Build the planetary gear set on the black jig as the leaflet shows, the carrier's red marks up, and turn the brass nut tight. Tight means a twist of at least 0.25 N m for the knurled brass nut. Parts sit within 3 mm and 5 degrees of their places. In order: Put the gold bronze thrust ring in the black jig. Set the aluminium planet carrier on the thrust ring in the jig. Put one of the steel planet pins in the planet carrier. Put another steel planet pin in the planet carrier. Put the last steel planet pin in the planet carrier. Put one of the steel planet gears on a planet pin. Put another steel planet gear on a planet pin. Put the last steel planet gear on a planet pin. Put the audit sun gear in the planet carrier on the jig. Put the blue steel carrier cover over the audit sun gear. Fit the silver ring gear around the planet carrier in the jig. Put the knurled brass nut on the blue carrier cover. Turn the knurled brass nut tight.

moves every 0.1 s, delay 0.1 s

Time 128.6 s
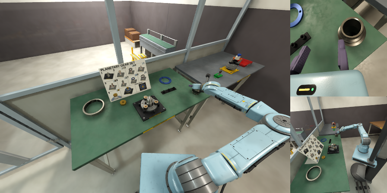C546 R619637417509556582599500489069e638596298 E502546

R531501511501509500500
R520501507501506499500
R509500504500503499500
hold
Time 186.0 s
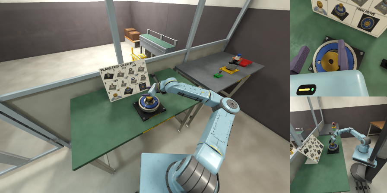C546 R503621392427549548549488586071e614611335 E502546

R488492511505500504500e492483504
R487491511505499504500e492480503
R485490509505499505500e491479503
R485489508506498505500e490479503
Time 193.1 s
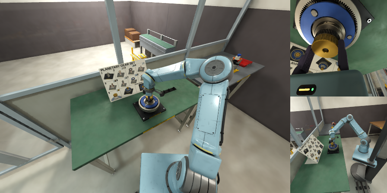C546 R506636373500600500479500402055e567550331 E502546

R495500502500520500500
R493500504500531500500
R492500506500540500500
R492500509500546500500e486498501
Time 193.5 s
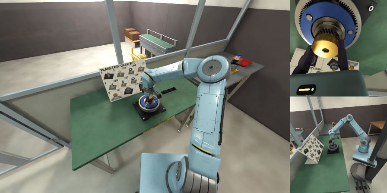C546 R505636374500600500453500411055e565549331 E502546

R493500511500548500500e486499502
R495500513501549500500e486499501
R497500514501549500500e486499501
R499500515501549500500e487499500
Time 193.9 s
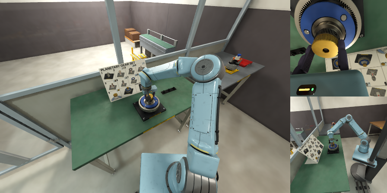C546 R501636378500600500404500472055e558548331 E502546

R502500515501549499500e488498500
R505500515501549499500
R507500514501549499500
R508500512500547499500
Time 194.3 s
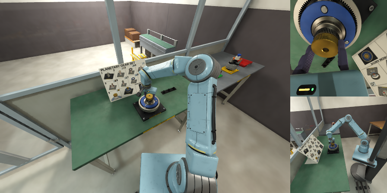C546 R501636383500600500410500544054e553548331 E502546

R509500510500543499500
R509500508500535499500e497498498
R508500506500526499500e499499499
R507500505500519499500e498499499
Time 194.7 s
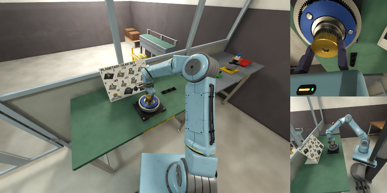C546 R504636386499600500449500586054e550546330 E502546

R506500504500516499500e498499498
R506500504500516499500e498499498
R506500503500516499500e498498498
R506500503500516499500
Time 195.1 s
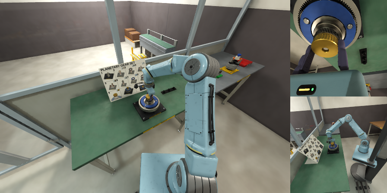C546 R505636387499600500470500596054e549546330 E502546

R499500500500496500500
R498500500500491500500
hold
R499500500
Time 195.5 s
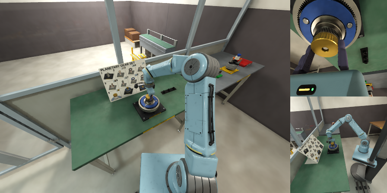C546 R505636387499600500471500596054e549545329 E502546

hold
R500500501500500500500
R501500502500504500500
R502500503500507499500
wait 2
